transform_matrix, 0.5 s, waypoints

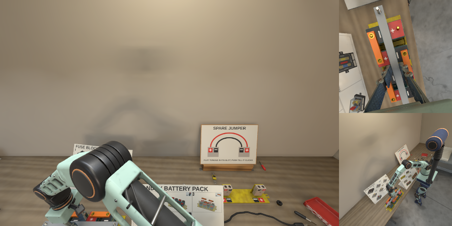R 257 556 104, -1 -1 -100, -100 1 1, 28. Base. Camera 12 135 797, 90 0 -44, 0 -100 0
matrix: -0.008 -1.000 -0.010 0.257 -1.000 0.008 -0.007 0.556 0.007 0.010 -1.000 0.104; gripper: 0.028
base: 0.000 0.000 0.000

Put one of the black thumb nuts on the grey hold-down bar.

matrix: -0.024 -1.000 -0.007 0.261 -1.000 0.024 -0.008 0.518 0.008 0.006 -1.000 0.242; gripper: 0.030
